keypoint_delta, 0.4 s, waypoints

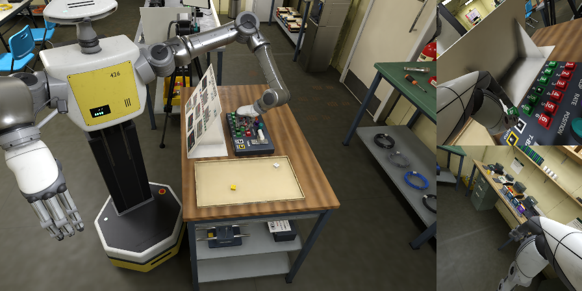R -300 476 312, 0 100 0, 57 0 -82, 104, tips 9 -10 133, 25 112 135, 7 113 135, -11 113 131. L 138 783 954, -3 100 2, 93 3 -37, 5, tips 16 -34 134, 18 -64 136, 7 -49 68, -11 -46 61. Base. Camera 899, 2 69 73, 100 -3 0

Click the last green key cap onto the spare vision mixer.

R500500500500500500500500500 L486518576492501506500501486t505464483i506536481m500501500r500501500 B500500500
